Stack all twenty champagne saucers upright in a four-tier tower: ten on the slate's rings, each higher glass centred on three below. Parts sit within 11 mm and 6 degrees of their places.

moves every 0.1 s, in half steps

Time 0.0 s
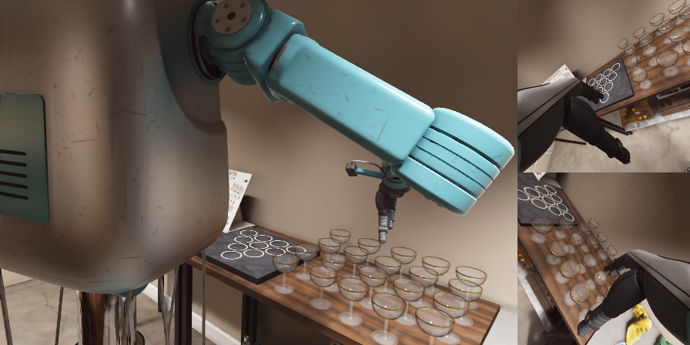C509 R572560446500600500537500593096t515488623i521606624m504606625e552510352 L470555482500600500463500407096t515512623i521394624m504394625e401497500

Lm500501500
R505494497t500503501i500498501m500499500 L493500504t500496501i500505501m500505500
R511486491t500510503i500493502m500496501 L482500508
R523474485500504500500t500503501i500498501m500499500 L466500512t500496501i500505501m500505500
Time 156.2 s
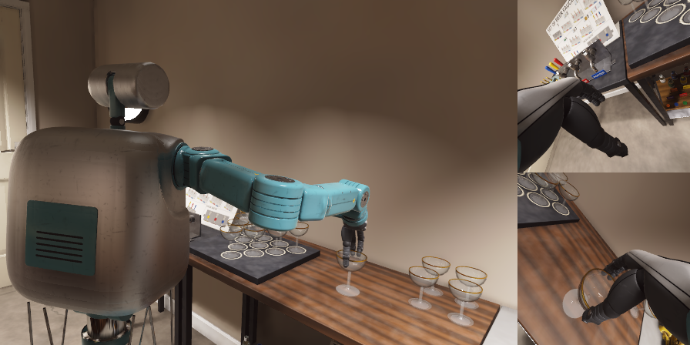C509 R565593492500600500546500589075t515503626i521594627m504594625e509539415 L395615566500600500478500403088t515505624i521402625m504402625e320588548

R428476580501464502500
R428474580500464500500
R430474579500462500500e534498527
R429476577501462502500e536506532
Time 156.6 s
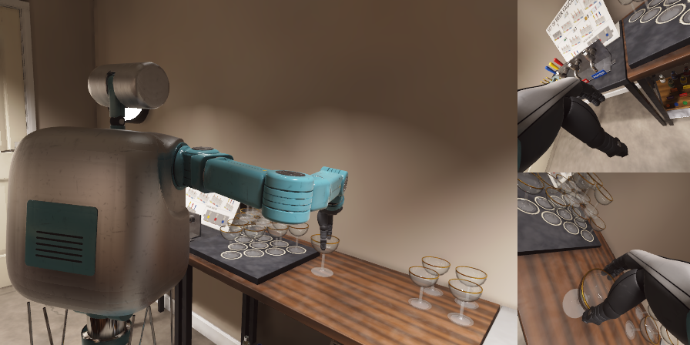C509 R552589507501600499524500597075t515503626i521594627m504594625e515537419 L395615566500600500478500403088t515505624i521402625m504402625e320588548

R430476576501462502500i500489501
R431474578501462502500
R430474579500462500500
R429476577500464500500
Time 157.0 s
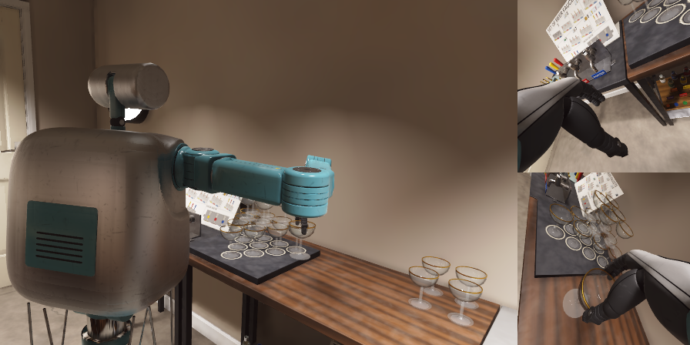C509 R535583525501600499492501600075t515504626i522594627m504594625e525536429 L395615566500600500478500403088t515505624i521402625m504402625e320589548

R427476578501464502500
R428474580501464502500
R428474580500464500500
R428474580500466500500
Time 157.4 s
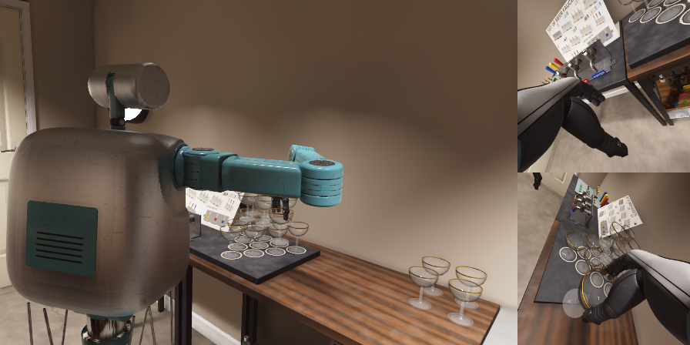C509 R519578542500600499466501594075t515504626i522594627m504594625e535535447 L395615566500600500478500403088t515505624i521402625m504402625e320589548

R426476581503468501500
R427478582503470501500
R427480582501470502500
R429484581500472500500e512488615
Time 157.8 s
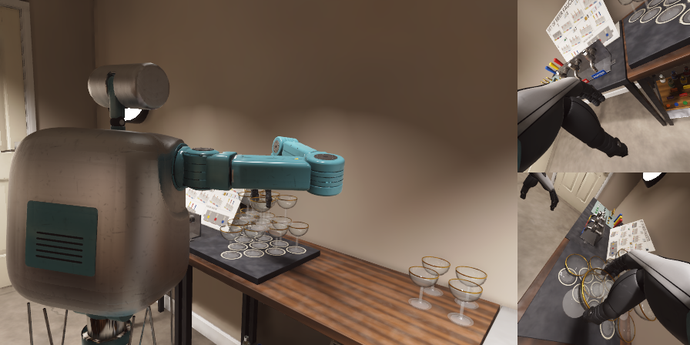C509 R505574557500600500448500586075t515504626i522594627m504594625e541534470 L395615566500600500478500403088t515505624i521402625m504402625e320589548

R429490581500476500500e501482612
R433494581502478499500e493486605
R442506572503482501500
R455512559503488501500
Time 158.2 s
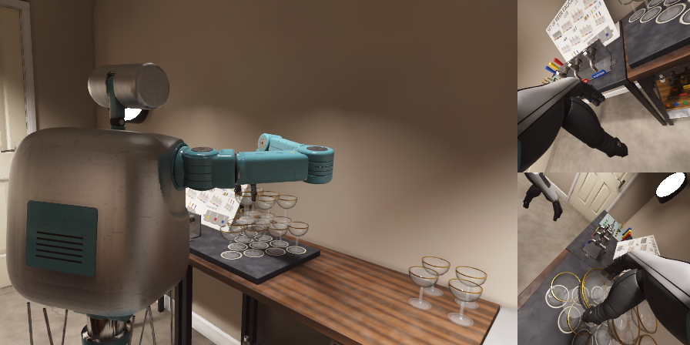C509 R490573575500600500434500575075t515504626i522594627m504594625e540531493 L395615566500600500478500403088t515505624i521402625m504402625e320589548

R472516541500494500500
R486516524
R494510510t502521500i499489501m500492500
R497504504503500501500
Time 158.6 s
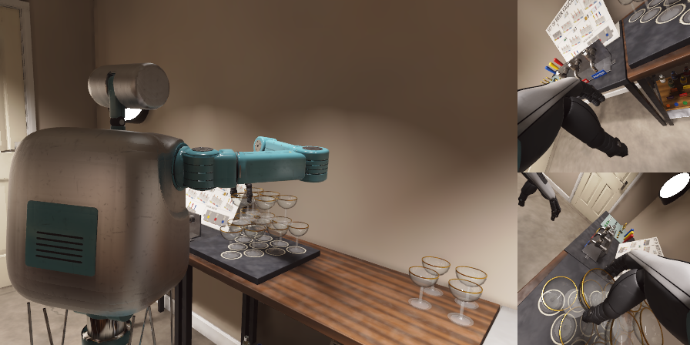C509 R487576580500600499433501574075t515504626i521594627m504594625e538532501 L395615566500600500478500403088t515505624i521402625m504402625e320589548

hold
hold
R503506505504500500500
R507514512506500499500
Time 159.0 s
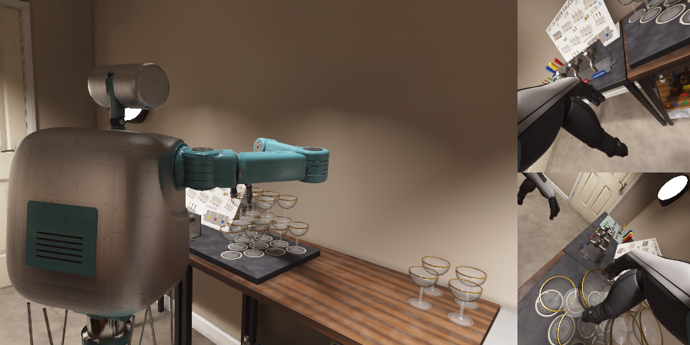C509 R487577581500600502433499574075t516504626i521594627m504594625e538532500 L395615566500600500478500403088t515505624i521402625m504402625e320589548

R505516513506500499500
R502514508t500516500i500492501m500494500
R500510504t500505500i500497500m500498500
R501506502t500499500i500501500m500501500
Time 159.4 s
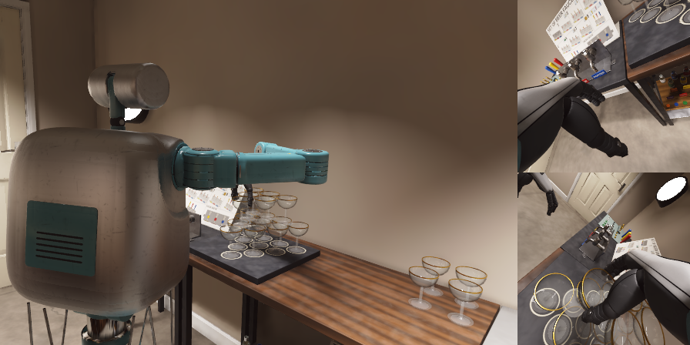C509 R488580583500600504433497574076t516503625i521594627m504594625e538534501 L395615566500600500478500403088t515505624i521402625m504402625e320589548

Rt500499500m500501500
Rt500499501i500502501m500502500
Rt500498500i500502500m500503500
Rt500494500i500505499m500507500
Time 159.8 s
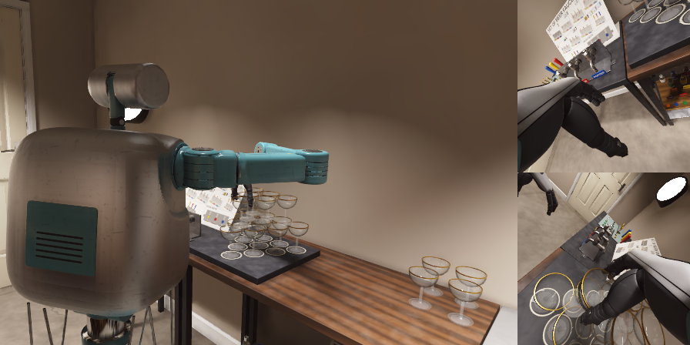C509 R488580583500600504433497574083t516500626i521598626m504598625e538534501 L395615566500600500478500403088t515505624i521402625m504402625e320589548

Rt500491498i500507498m500507500
Rt499493499
R500498500t499496499i500503499
R500486500i500499500
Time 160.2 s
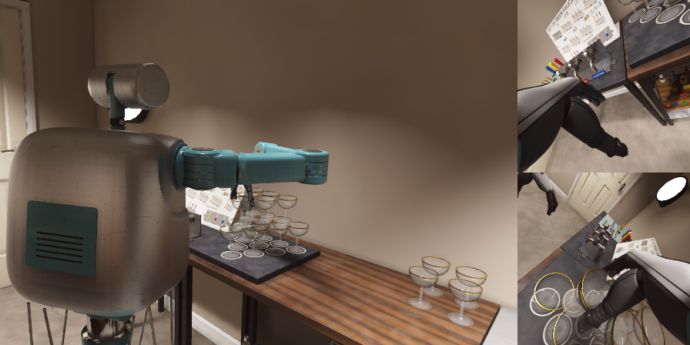C509 R488580583500600504433497574096t515492624i521604625m504603625e538534501 L395615566500600500478500403088t515505624i521402625m504402625e320589548

R500474500t500499500
R502470499
R506472494500502500500
R519480480
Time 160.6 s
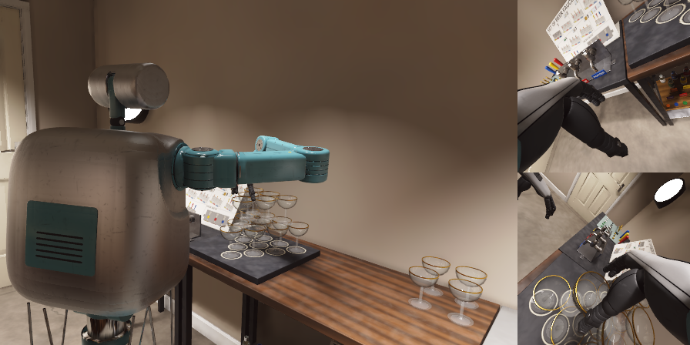C509 R488574582501600504433497574096t515491624i521603625m504603625e538532500 L395615566500600500478500403088t515505624i521402625m504402625e320589548

R534486467500504500500
R555490451498506501500
R568492437498508501500
R574496428497512499500
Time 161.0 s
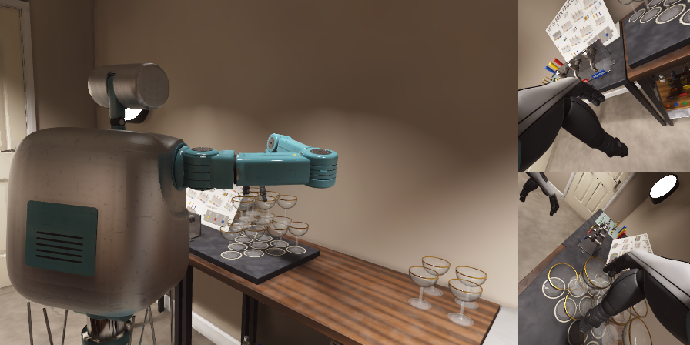C509 R501572570500600504437497578096t515491624i521603625m504603625e541533487 L395615566500600500478500403088t515505624i521402625m504402625e320589548

R576498427497512499500
R576500427497514502500
R578502426497514502500
R579506428497514499500
